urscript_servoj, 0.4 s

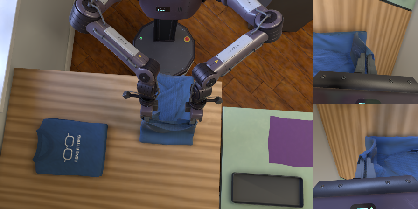R joints 127 19 -123 90 -61 6 73, 633 -96 1010, 50 -3 -86, -86 4 -50, 4. L joints 120 26 -113 88 -65 1 61, 640 109 1009, 50 -3 -87, 86 -4 50, 4. Torso joints 650. Base. Camera 724 -59 2074, -14 1 -99, -2 100 1
servoj([2.2242, 0.3285, -2.1485, 1.5690, -1.0578, 0.1060, 1.2741]) # right
rq_move(247) # right
servoj([2.0997, 0.4464, -1.9808, 1.5424, -1.1384, 0.0215, 1.0603]) # left
rq_move(245) # left
set_torso([0.650])
set_base([0.000, 0.000, 0.0000])

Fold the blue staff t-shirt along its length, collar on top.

servoj([2.1825, 0.2888, -2.1635, 1.4355, -1.0352, 0.1397, 1.1934]) # right
rq_move(253) # right
servoj([2.0693, 0.3863, -1.9886, 1.4042, -1.1245, 0.0518, 1.0030]) # left
rq_move(255) # left
set_base([-0.027, 0.009, -0.0118])
